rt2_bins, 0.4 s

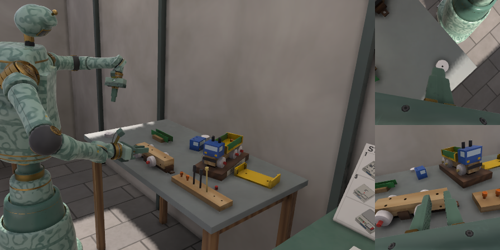R 506 -192 129, 89 43 -17, 45 -89 5, 23. L 392 327 223, -17 -30 -94, -87 49 0, 0. Base. Camera 369 -1471 658, 23 92 -31, 97 -23 4

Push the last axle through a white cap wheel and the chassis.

0 128 128 128 128 128 128 203 128 128 128 128 128 128 255 153 90 128
